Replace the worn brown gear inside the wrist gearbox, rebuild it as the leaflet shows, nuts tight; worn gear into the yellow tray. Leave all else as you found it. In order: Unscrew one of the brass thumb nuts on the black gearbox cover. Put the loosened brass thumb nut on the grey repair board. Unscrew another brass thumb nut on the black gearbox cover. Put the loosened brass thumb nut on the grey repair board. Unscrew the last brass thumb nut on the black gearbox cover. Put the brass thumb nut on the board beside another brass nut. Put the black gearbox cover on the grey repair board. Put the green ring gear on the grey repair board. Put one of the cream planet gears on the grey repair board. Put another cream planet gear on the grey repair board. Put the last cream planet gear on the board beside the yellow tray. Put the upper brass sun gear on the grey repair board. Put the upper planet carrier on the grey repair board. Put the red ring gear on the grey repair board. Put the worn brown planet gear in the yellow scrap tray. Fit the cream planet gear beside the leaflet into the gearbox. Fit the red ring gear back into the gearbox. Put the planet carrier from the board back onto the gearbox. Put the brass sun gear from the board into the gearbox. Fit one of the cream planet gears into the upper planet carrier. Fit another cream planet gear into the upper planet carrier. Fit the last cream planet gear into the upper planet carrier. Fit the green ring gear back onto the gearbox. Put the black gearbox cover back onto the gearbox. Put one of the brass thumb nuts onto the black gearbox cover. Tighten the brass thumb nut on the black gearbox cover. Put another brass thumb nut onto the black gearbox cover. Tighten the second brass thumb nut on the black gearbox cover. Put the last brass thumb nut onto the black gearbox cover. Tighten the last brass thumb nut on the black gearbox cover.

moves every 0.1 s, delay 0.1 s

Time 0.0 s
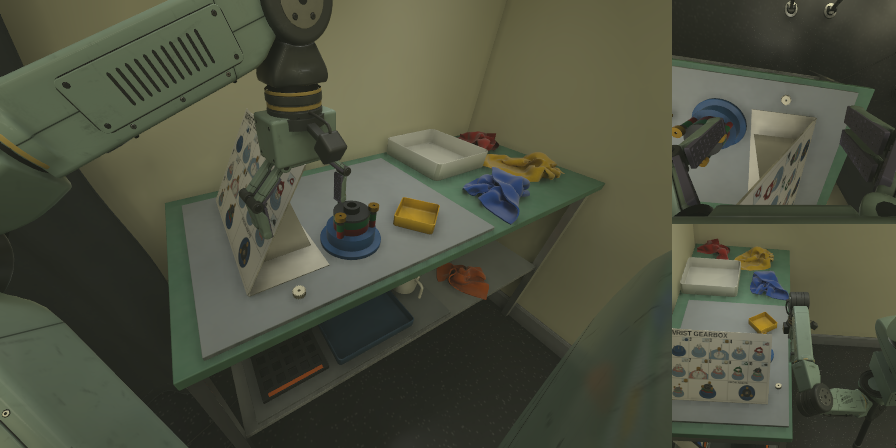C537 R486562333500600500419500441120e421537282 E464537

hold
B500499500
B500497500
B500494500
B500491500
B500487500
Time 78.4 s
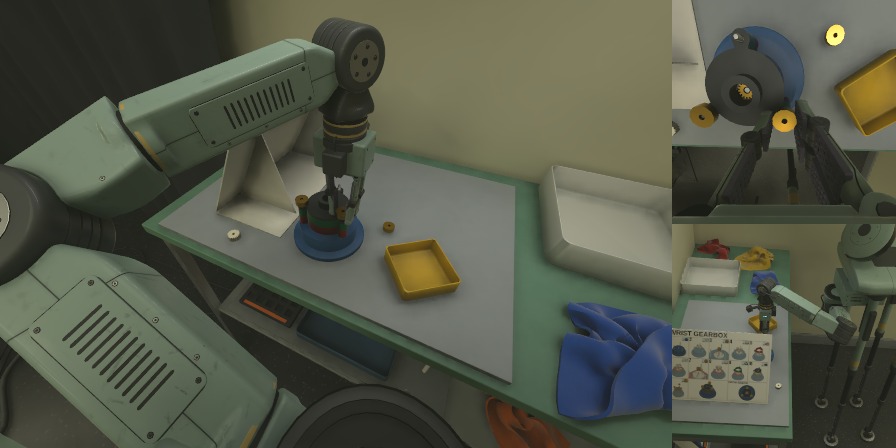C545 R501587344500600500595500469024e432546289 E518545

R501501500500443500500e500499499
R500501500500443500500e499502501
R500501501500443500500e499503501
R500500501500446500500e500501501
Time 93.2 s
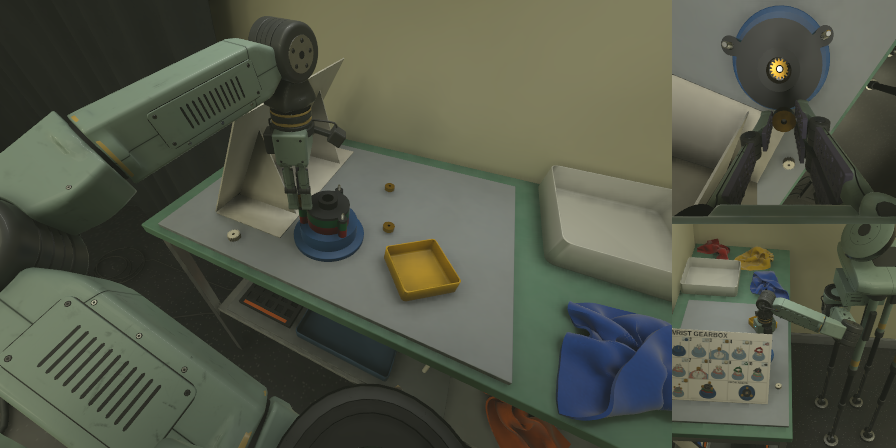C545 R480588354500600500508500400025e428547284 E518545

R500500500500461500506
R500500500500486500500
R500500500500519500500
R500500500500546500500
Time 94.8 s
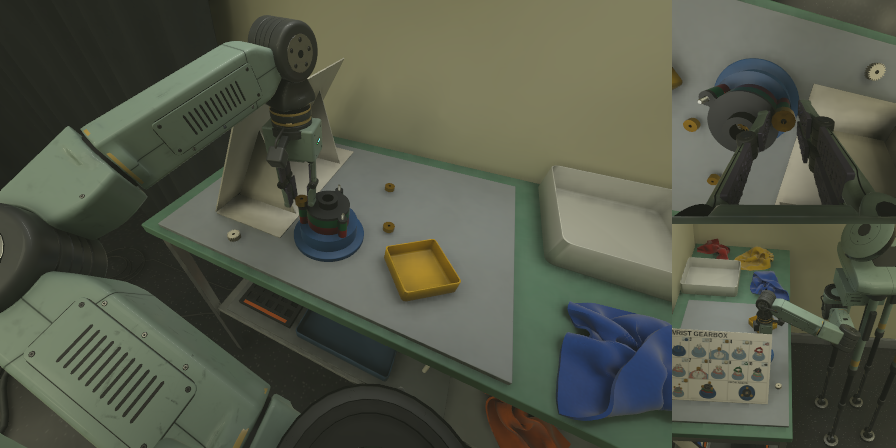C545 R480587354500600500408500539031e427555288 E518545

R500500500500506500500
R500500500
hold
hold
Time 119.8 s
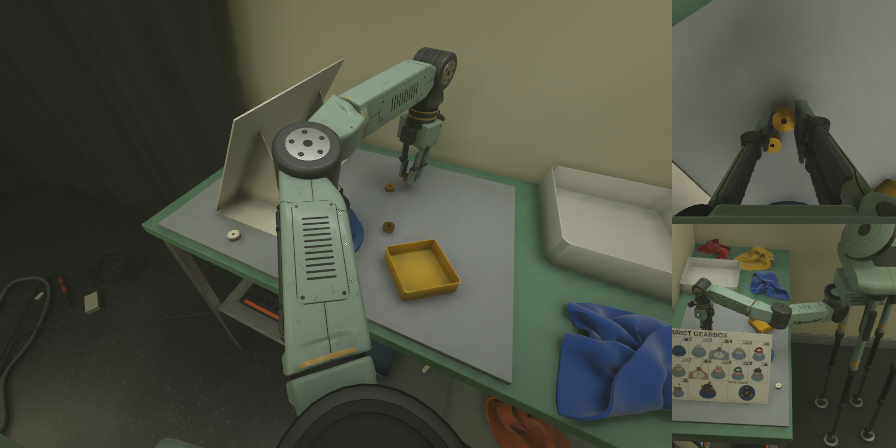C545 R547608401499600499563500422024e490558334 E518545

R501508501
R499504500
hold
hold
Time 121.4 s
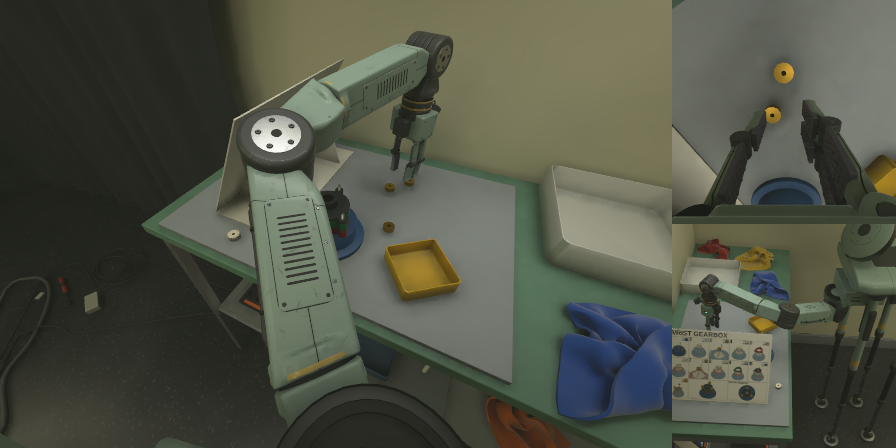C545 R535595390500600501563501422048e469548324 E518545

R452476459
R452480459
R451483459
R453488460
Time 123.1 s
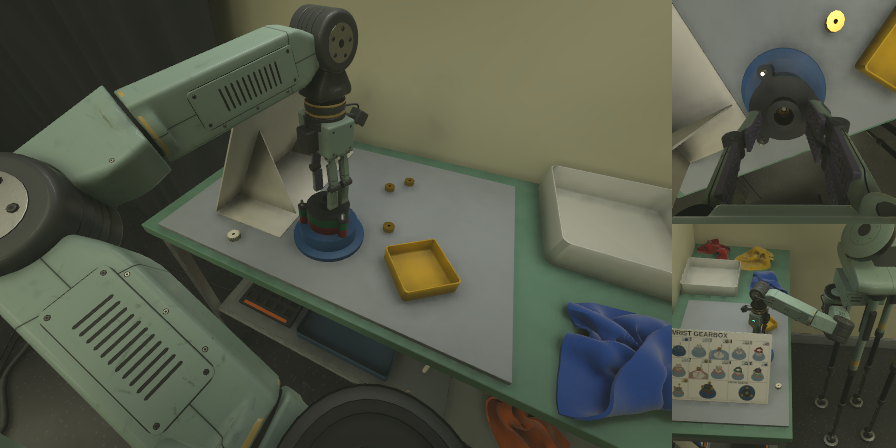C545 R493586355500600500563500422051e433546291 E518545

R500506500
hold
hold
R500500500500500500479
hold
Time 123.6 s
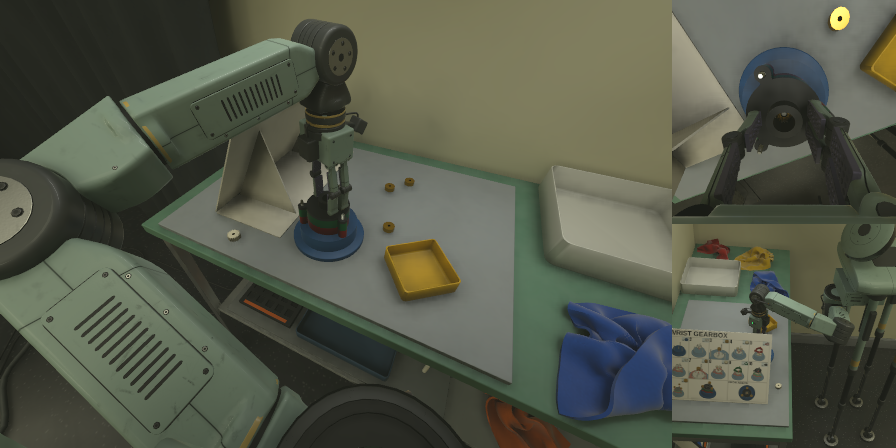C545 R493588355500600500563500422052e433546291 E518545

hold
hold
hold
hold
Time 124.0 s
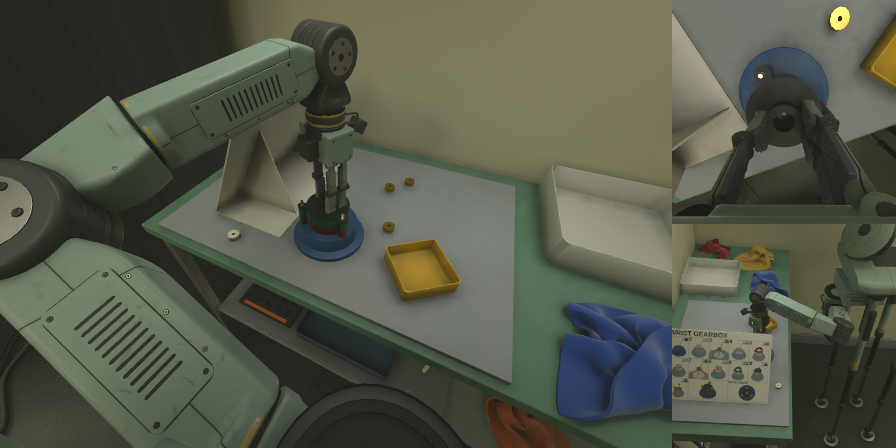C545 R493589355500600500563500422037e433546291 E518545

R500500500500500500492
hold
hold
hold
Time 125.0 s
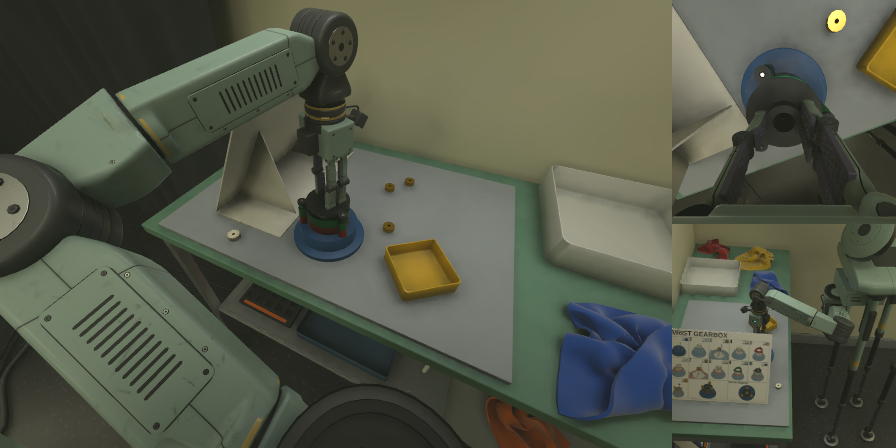C545 R493585355500600500563500422037e433545291 E518545

R513484498500498500500e507500511
R527491495500495500500e512495513
R544498492500492501500e519489517
R557503491500490500500e525485520
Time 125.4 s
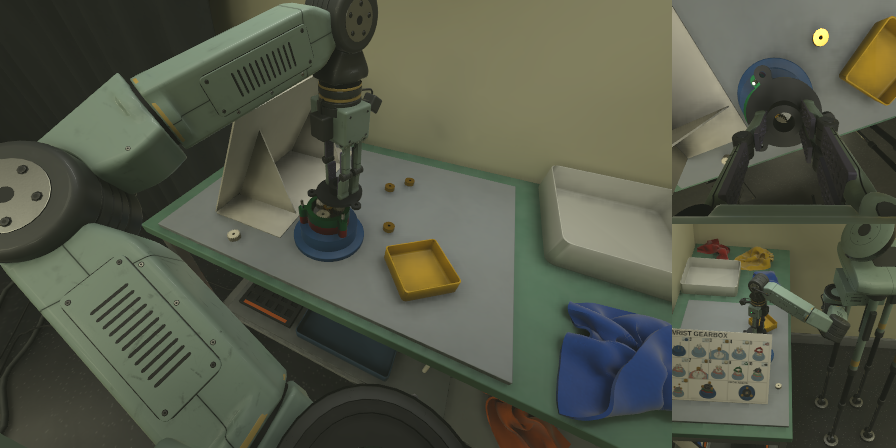C545 R505579353500600500568500427037e439543297 E518545

R561507490500490500500e527495528
R561510489500490499500e530502532
R562513489500490499500e533509536
R563516489500489499500e538508535
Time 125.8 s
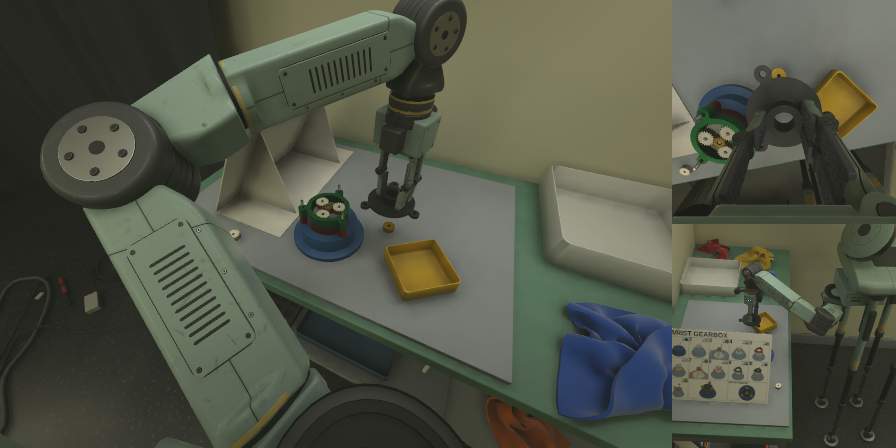C545 R531583349499600499578500438037e453542311 E518545

R562519490501489499500e540507532
R562521489501489499500e544512532
R562523489500490499500e547509528
R560526490500490499500e548505522
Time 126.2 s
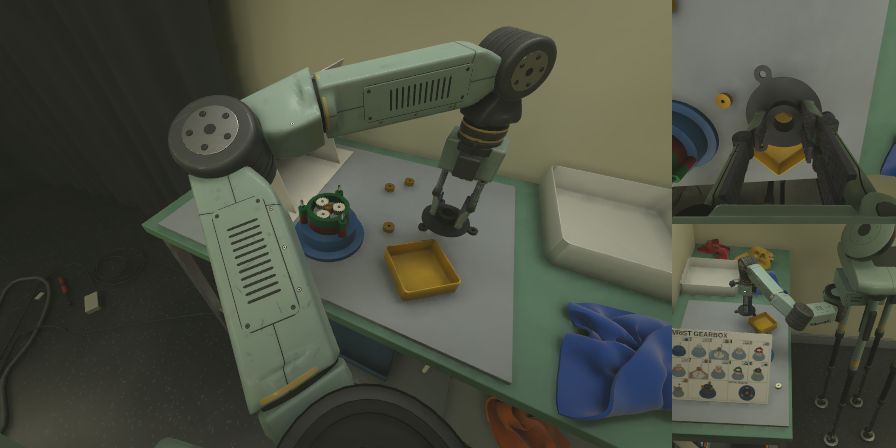C545 R558592344499600500587500451037e472546324 E518545

R548527492500491499500e540513519
R534528494500494499500e528524518
R519529497e514524513
R507527499
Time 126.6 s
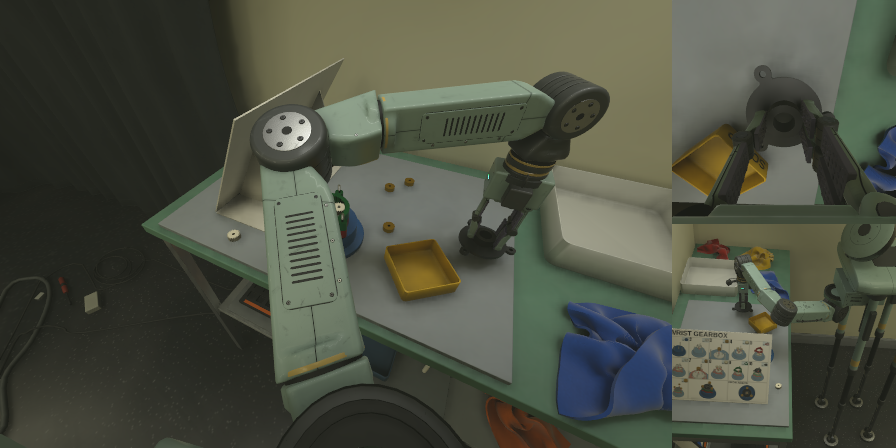C545 R574603341500600499591500460037e484551330 E518545

R500519500
R499510501
R499504501
hold
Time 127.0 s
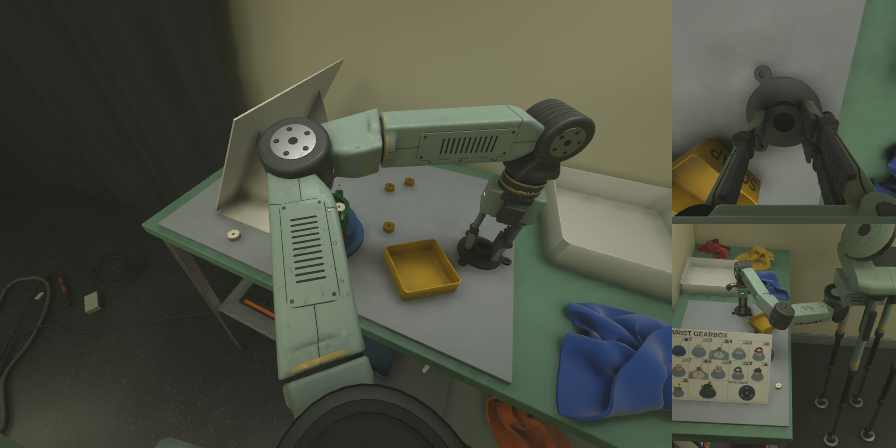C545 R574610341500600500591500460037e484556332 E518545

hold
R500500500500499500516
hold
R500500500500500500500
hold
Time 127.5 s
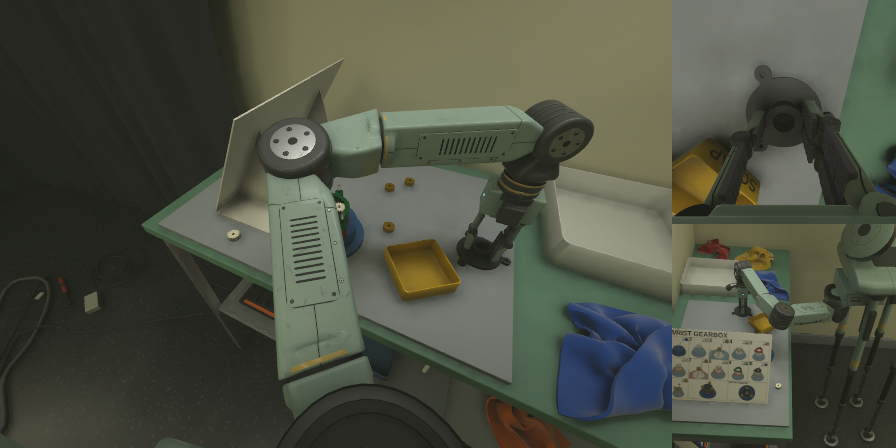C545 R574610341500600500592500460046e484556332 E518545

hold
hold
R500498500
R500490500
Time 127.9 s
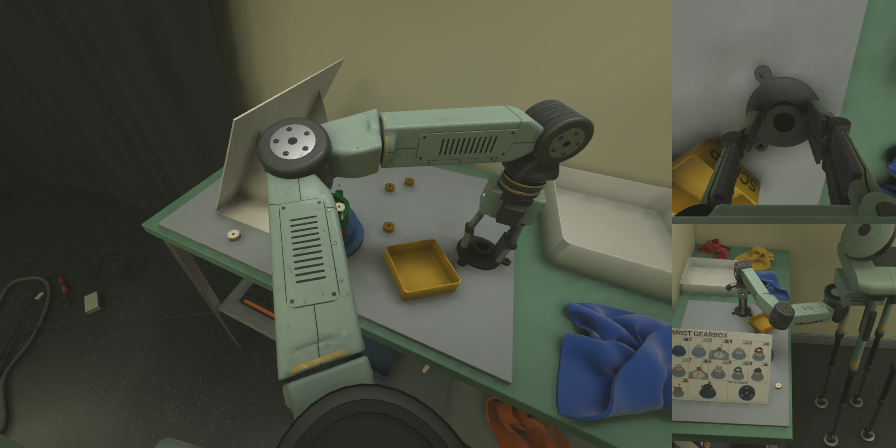C545 R574610342500600500592500460053e484556332 E518545

R498480500
R486474502500498500500
R472472505500495500540
R455474508500493500540
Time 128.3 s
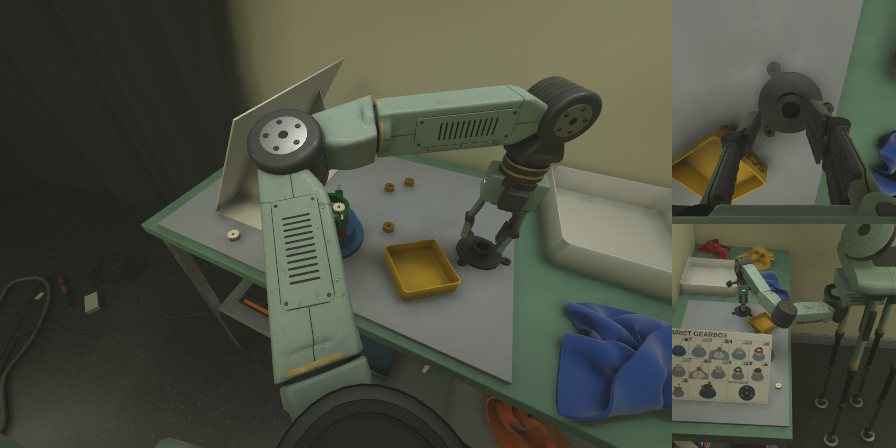C545 R568599343500600500593500463053e479551329 E518545

R443475509500491500540
R437475510500489501540
R436476511500489501540
R436478511499489501540
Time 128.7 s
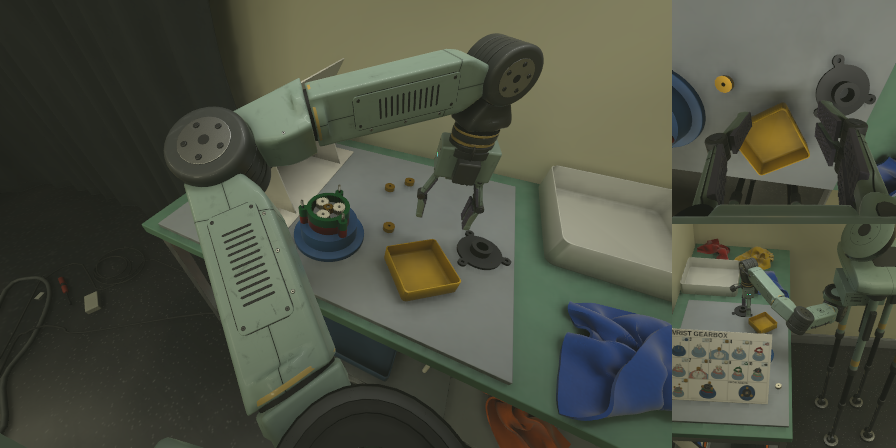C545 R542588347501600501597500477082e458548318 E518545

R436479511499489501534e460502472
R435482511500489501500
R436485511500490501500
R436490511499489501500
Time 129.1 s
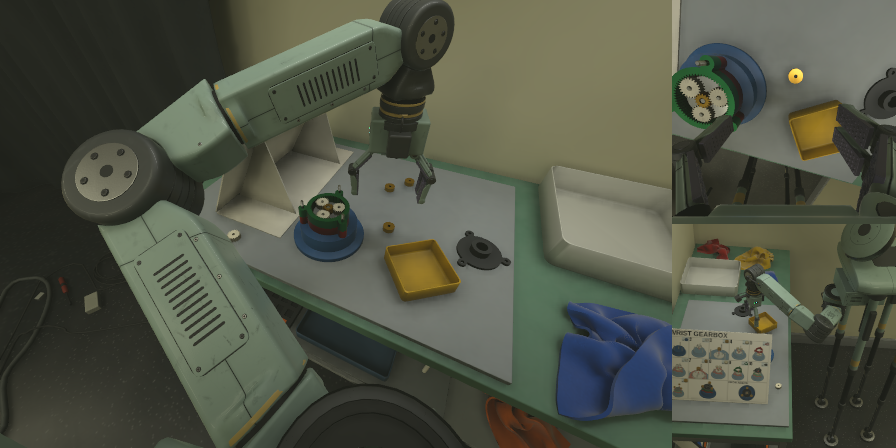C545 R518581351500600501600500491112e446549309 E518545

R438495510499489501500
R448502509500491501500e480497471
R465508506500494501500e487494476
R482515503e491501487
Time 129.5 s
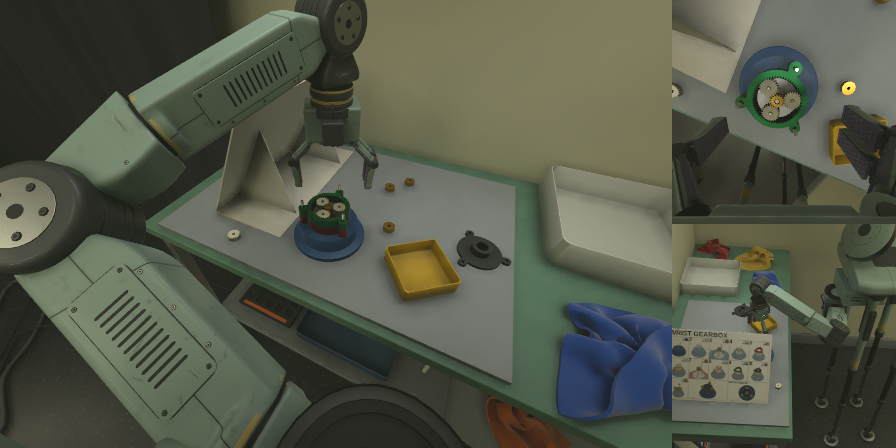C545 R493580355500600500600500506116e433549294 E518545

R494520502
R499514501
hold
hold
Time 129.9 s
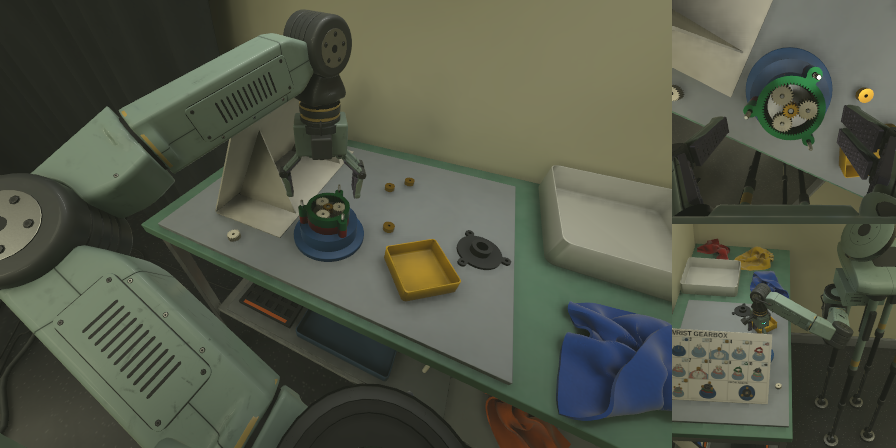C545 R491586355500600499600500507116e431551293 E518545

R501508500
R501517500
R500521500
R500520500
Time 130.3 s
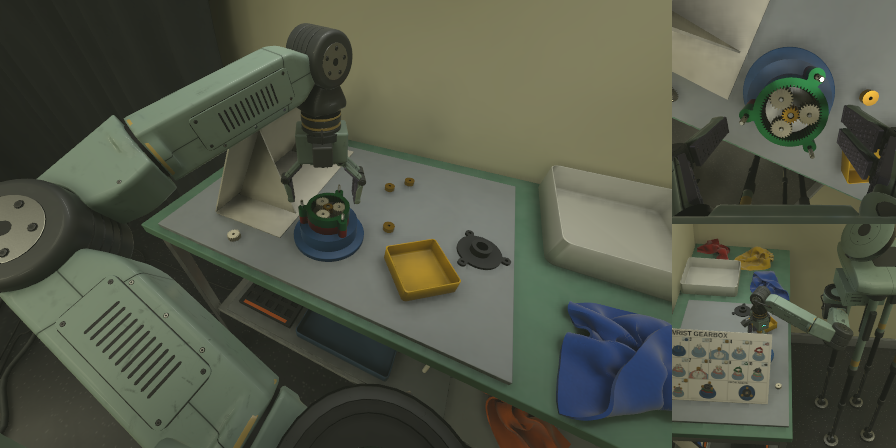C545 R491591355499600500600501507116e431552293 E518545

R500517500
R500512500
R500506500
hold
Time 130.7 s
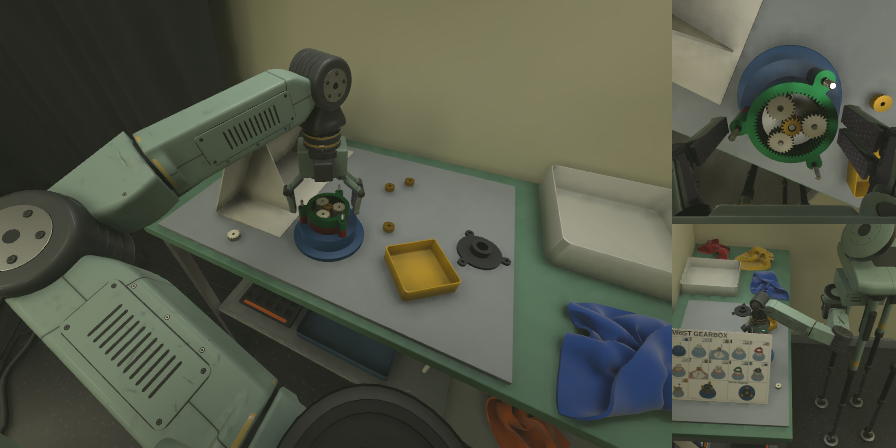C545 R491597355500600500600501507116e430556293 E518545

hold
R500499500501500499480
hold
R499500500500500500500
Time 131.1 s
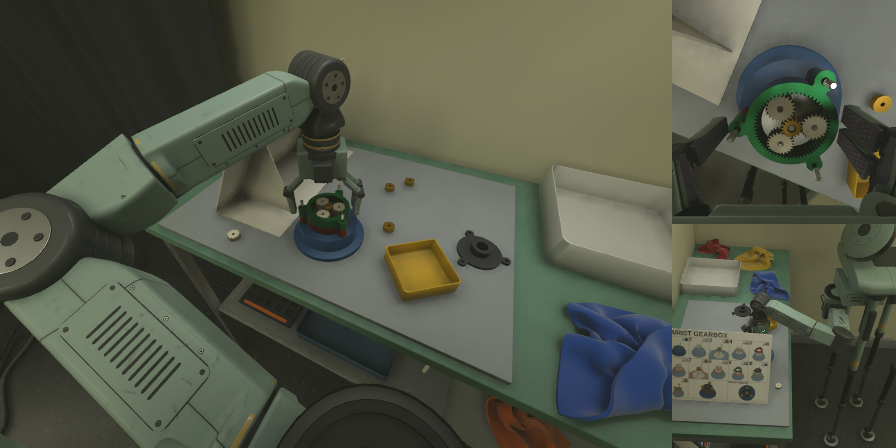C545 R491597355500600500600500507112e429556292 E518545

hold
hold
hold
hold
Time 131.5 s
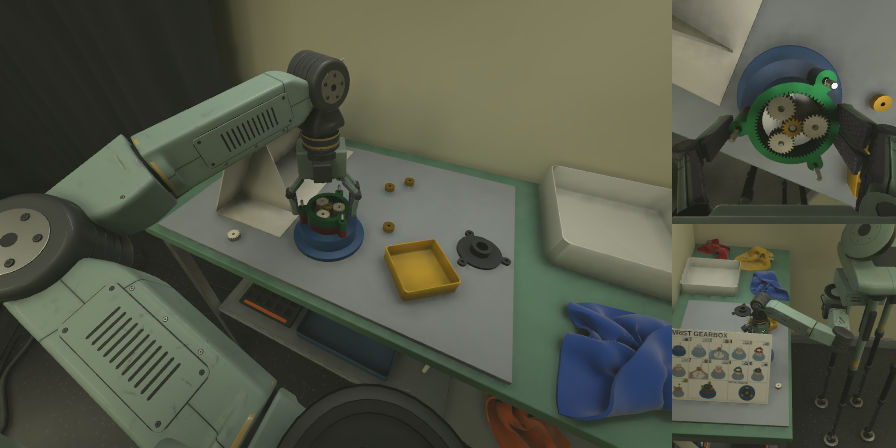C545 R491597355500600500600500507106e429556292 E518545

hold
hold
hold
R500494500
R500486500
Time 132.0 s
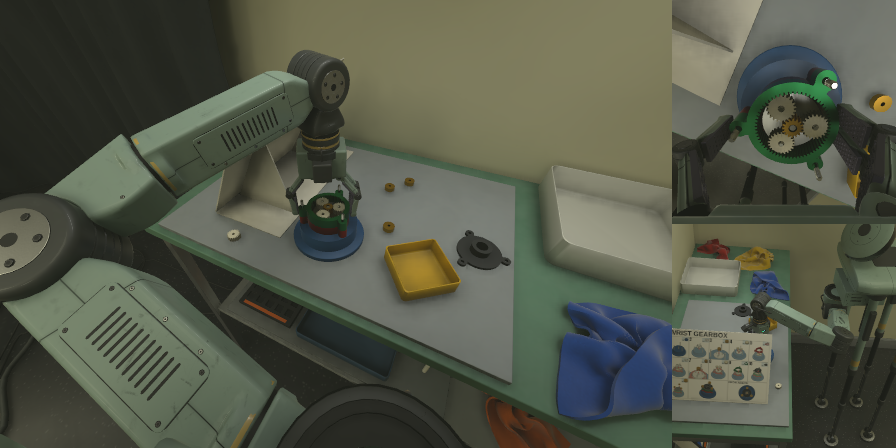C545 R491597355500600500600500507105e429556292 E518545

R501479500
R501475500
R500475500
R502479500
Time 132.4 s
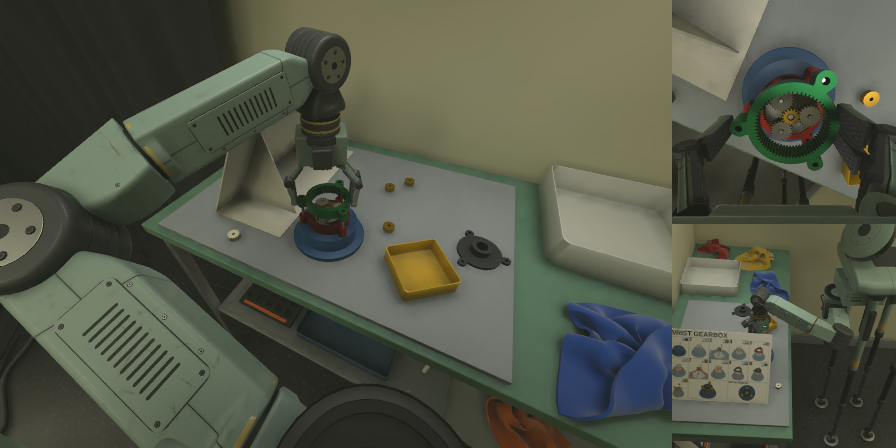C545 R491589355500600500600500507105e431552292 E518545

R511484503
R522490507
R536497512
R546502516
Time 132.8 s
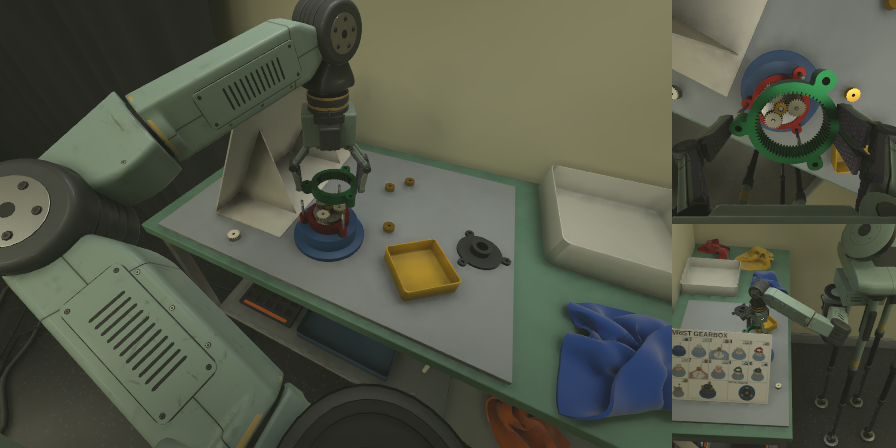C545 R498582357500600500600500507105e438547299 E518545

R551509517
R551514516
R550520516
R552526517
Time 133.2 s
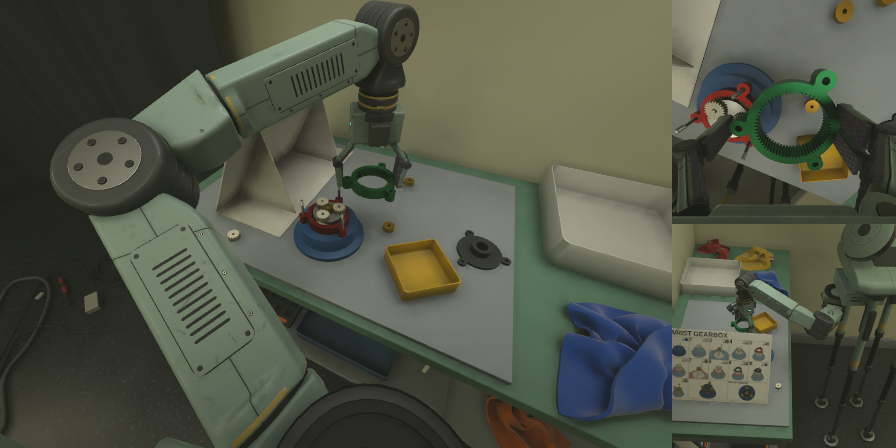C545 R517585363499600500600501507105e448545309 E518545

R550531516
R548533515
R542533513
R532532510
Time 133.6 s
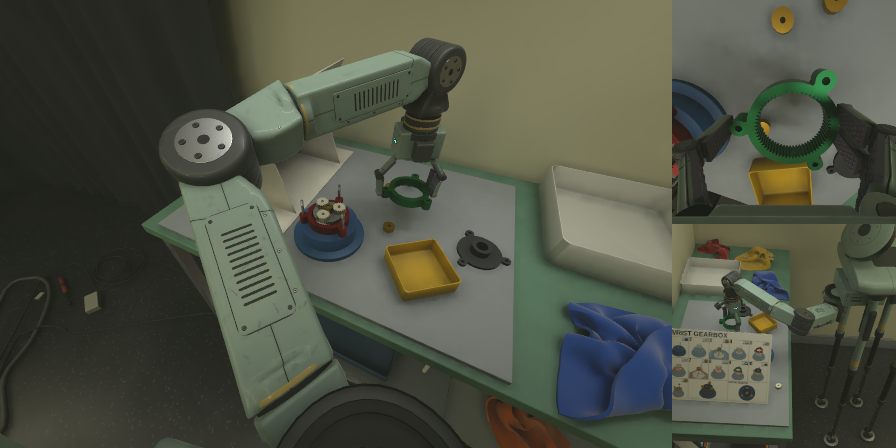C545 R541600371499600499600501507105e467551324 E518545

R521529507
R513525505
R506517502
R502510500e500509503
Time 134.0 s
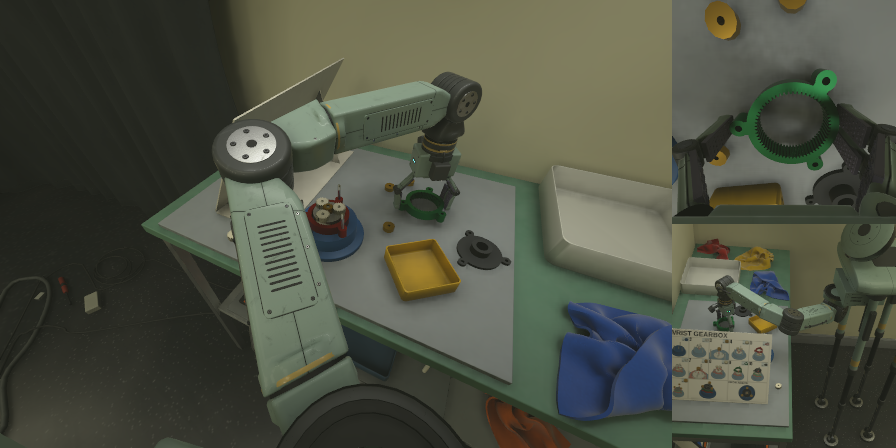C545 R549612374500600500600500507105e472556328 E518545

R500504500
hold
hold
R499500500500500500513
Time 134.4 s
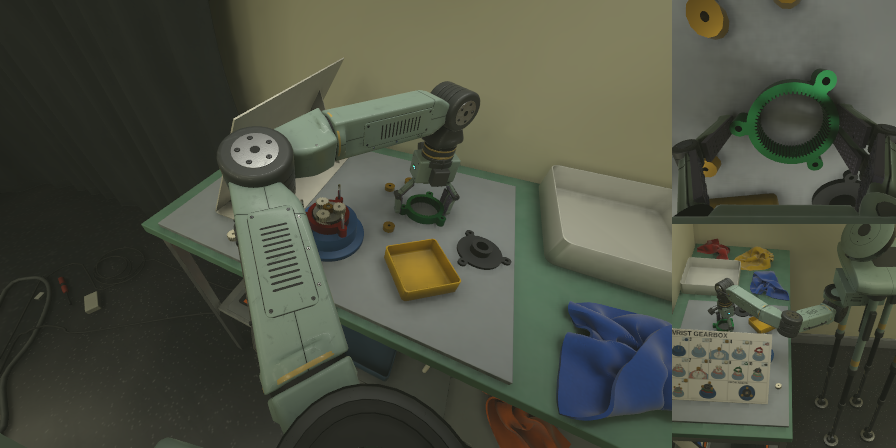C545 R550613374500600500600500507105e471557329 E518545

hold
hold
hold
R500498500
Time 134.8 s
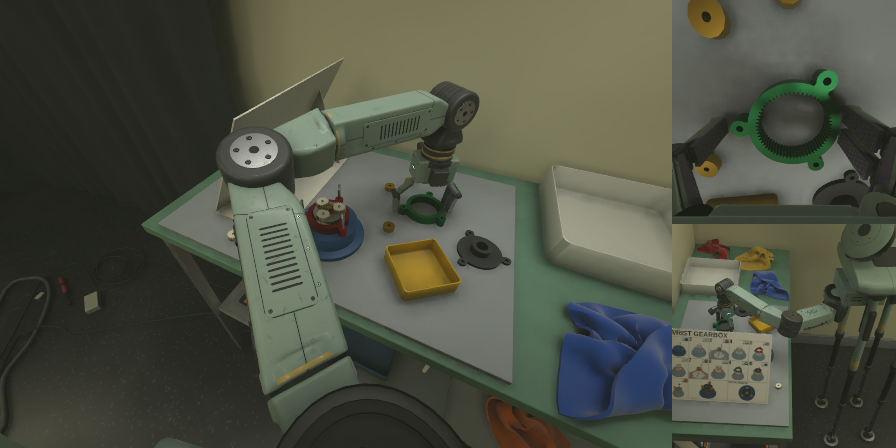C545 R549613374500600500600500507119e471557329 E518545

R500491500
R499482499
R491474496500504500500
R480469493500508500460
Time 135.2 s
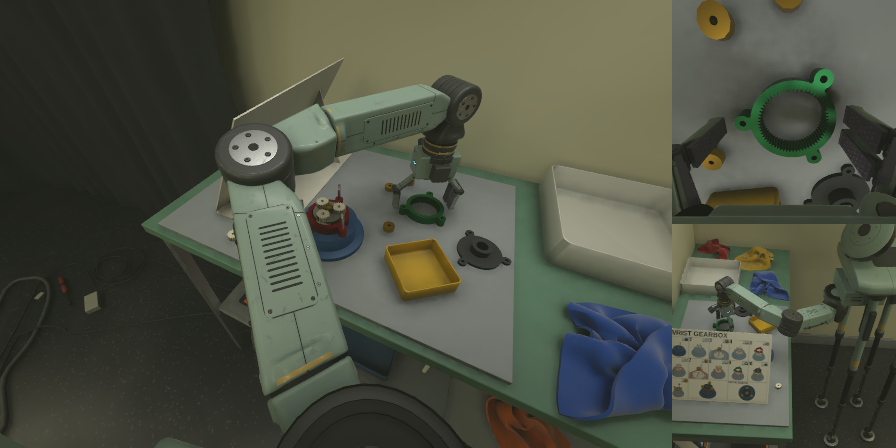C545 R549608374500600500600500506119e470554327 E518545

R468466487500513500460
R459466483500517500460
R455467482499518501460
R455469482499518501460
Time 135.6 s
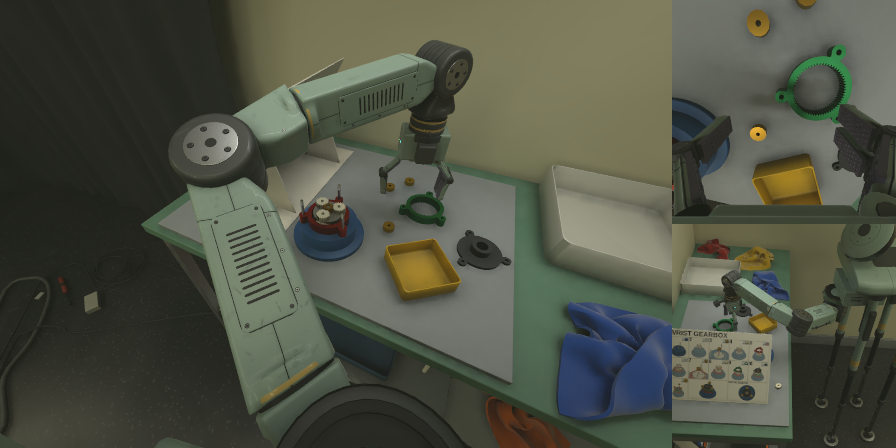C545 R534593368501600501599500485102e457549318 E518545

R455473482499519500460
R454478482499519500460
R455486482499518501460
R455493482499518501463
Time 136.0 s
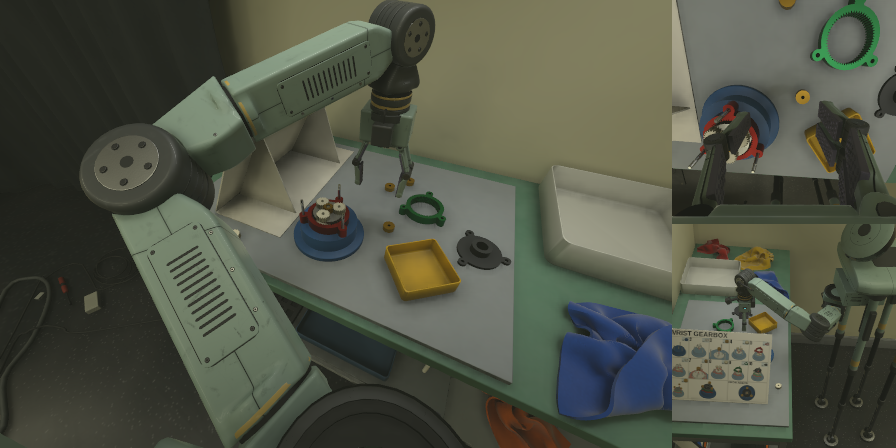C545 R515582360501600501591500458066e444549307 E518545

R454498482499519501500e470503468
R456502483500518500500e472501465
R463504485500515500500e478499468
R474504489499510500500e486496475
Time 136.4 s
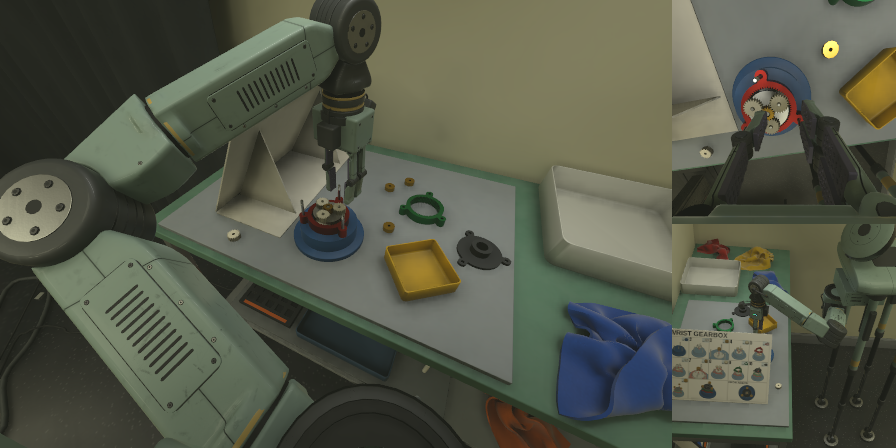C545 R498582353500600501578500438034e434551296 E518545

R486502495499505501500e494495486
Re499498496
R500501500
hold
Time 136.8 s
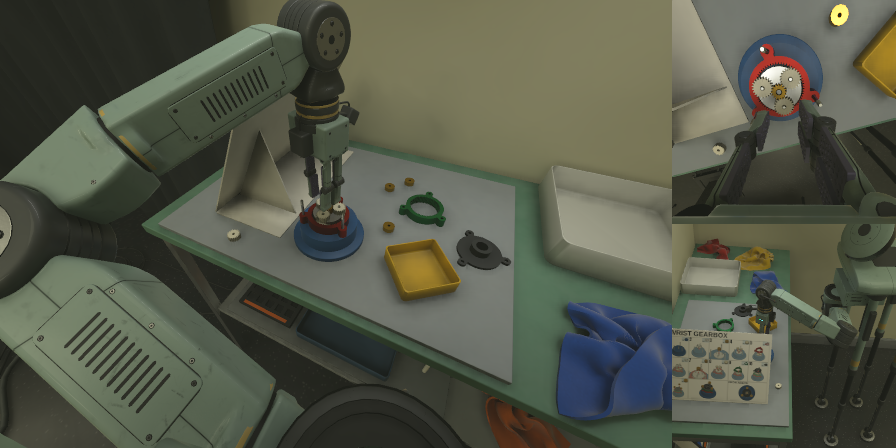C545 R491583350500600500572500431033e430550289 E518545

R500502500
R500508500
R500516500
R500520500
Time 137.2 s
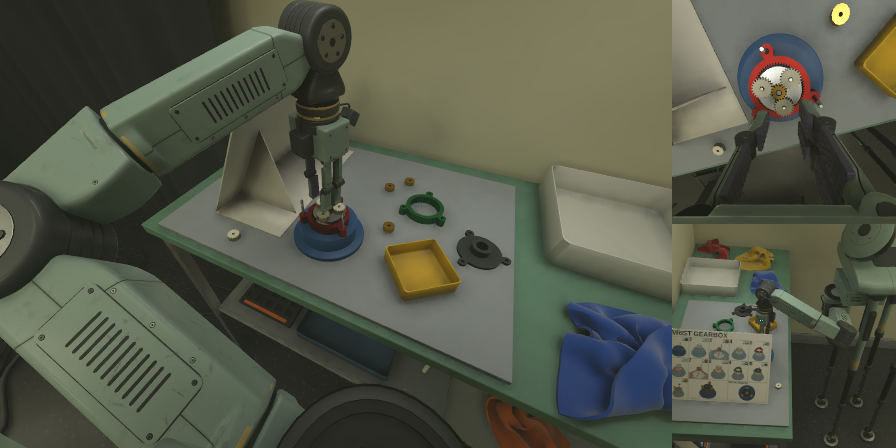C545 R491585350500600500572500431033e429551290 E518545

R500520500
R500516500
R500511501
R500505500
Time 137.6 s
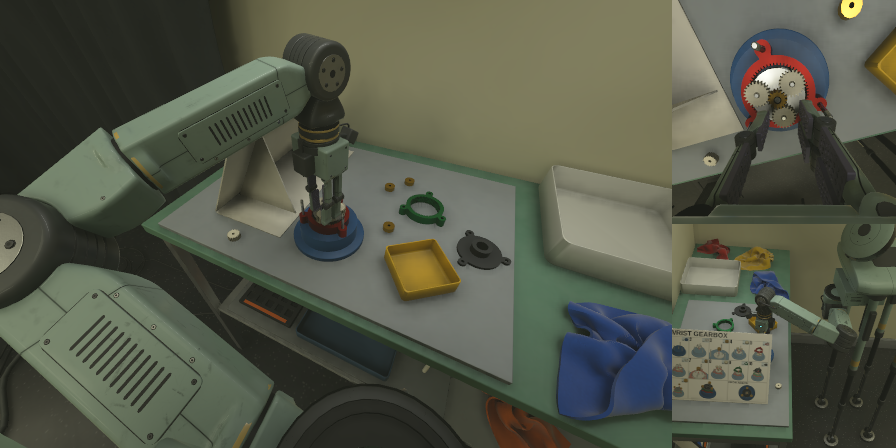C545 R491593350500600500572500431033e428555289 E518545

hold
R500500500
R500500500500501500482
hold
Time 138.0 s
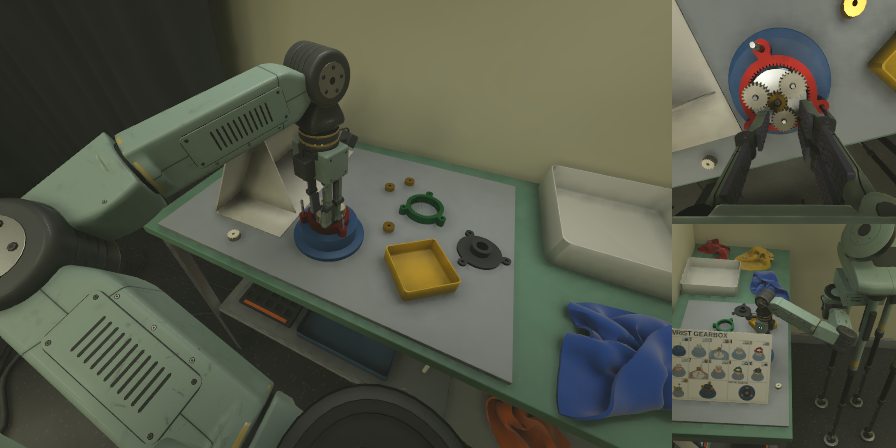C545 R491594350500600500572500431033e428555289 E518545

R500500500500500500500
hold
hold
hold
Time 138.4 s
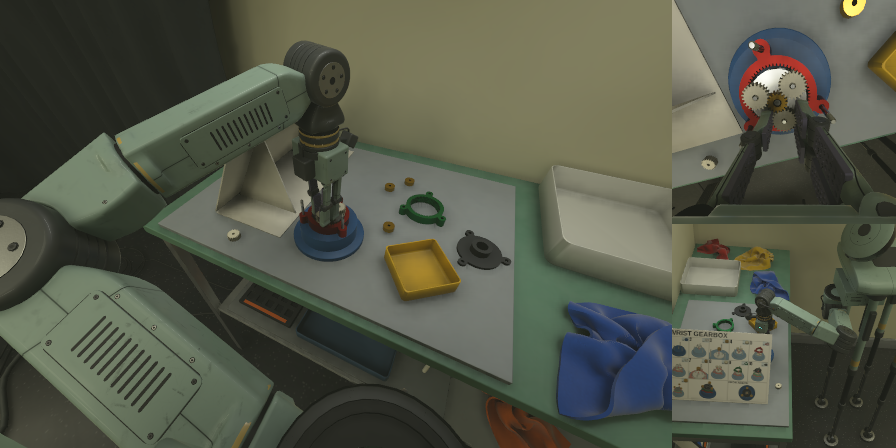C545 R491594350500600500572500430024e428555289 E518545

hold
hold
hold
hold
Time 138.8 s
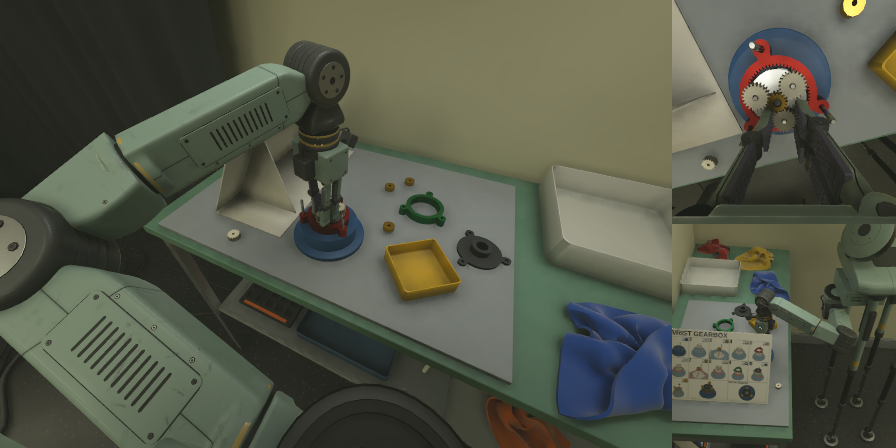C545 R491594350500600500572500430023e428555289 E518545

R500493500
R500486500
R500479500
R501477498
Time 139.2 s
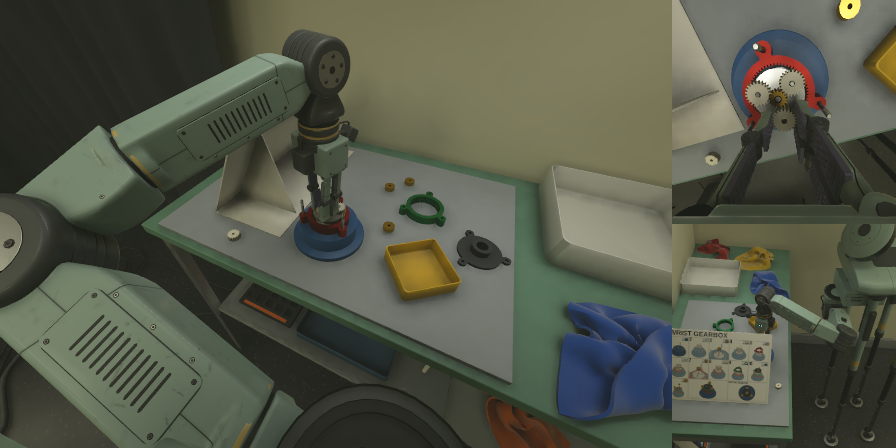C545 R491588350500600500572500430023e429552289 E518545

R506477489500502500500
R513482477500504500500
R520493464500506500500
R525506457499508500500
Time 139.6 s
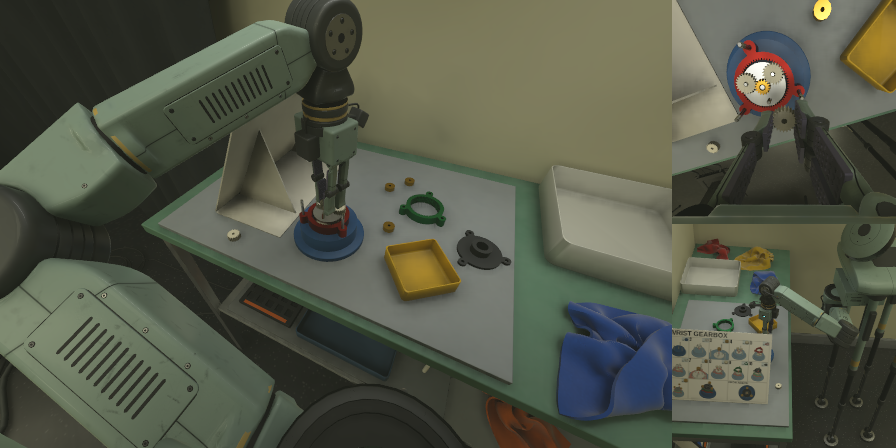C545 R496581341500600501568501427023e429548287 E518545

R524523458499509500500
R519538466499509500500
R513549476499508499500
R508551486499506499500
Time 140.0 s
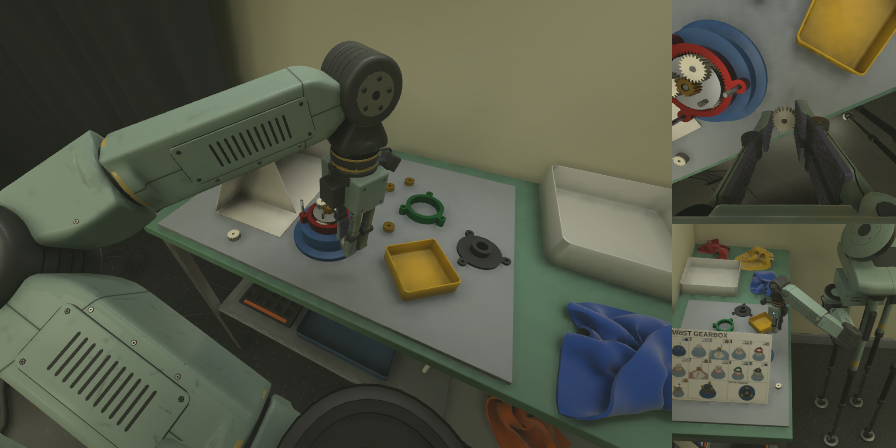C545 R504596326499600501558501419023e426554286 E518545

R504542494
R502532497
R500520499
R500510500
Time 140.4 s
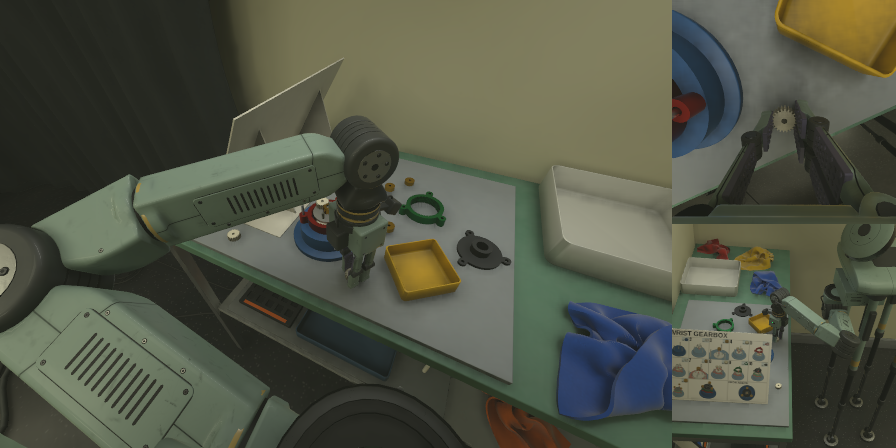C545 R505610324500600500556500417023e424561287 E518545

R500503500
R500501500
hold
hold
R500500500500500500512
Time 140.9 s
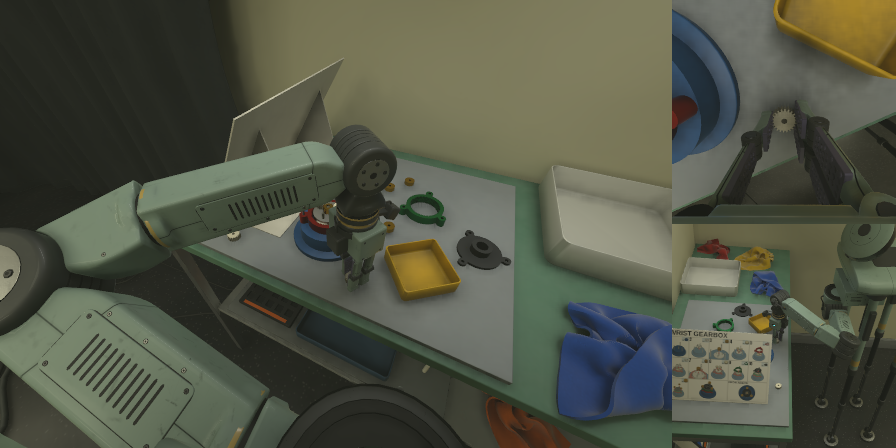C545 R505611324500600500556500417023e424561287 E518545

hold
hold
hold
hold
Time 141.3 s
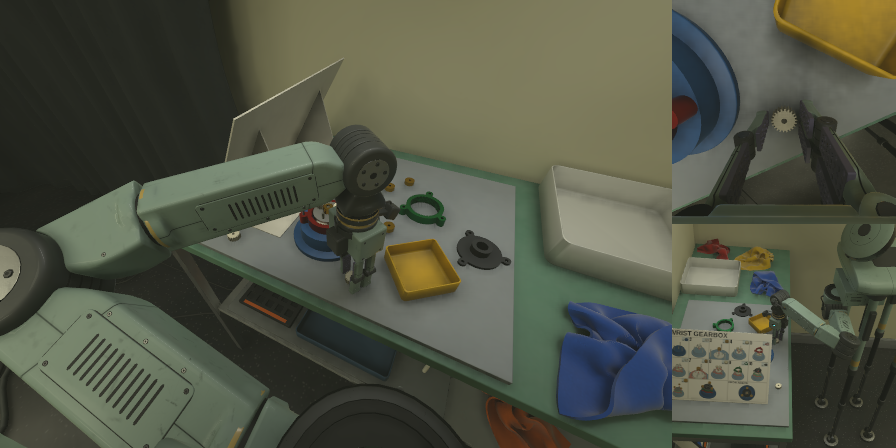C545 R505611324500600500556500417036e424561287 E518545

hold
R500492500
R500478500
R499465502500501500497
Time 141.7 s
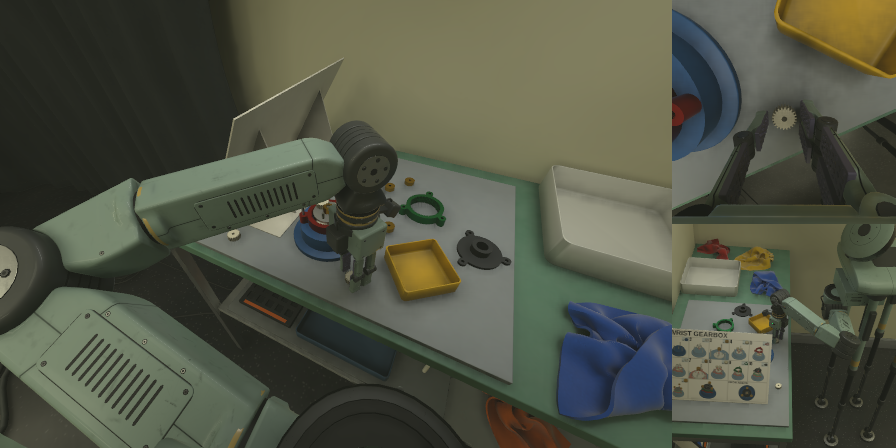C545 R505608324500600500556500417036e424561286 E518545

R499457506500502500500
R498455512500504500500
R496456520500506500500
R494463529500507500500
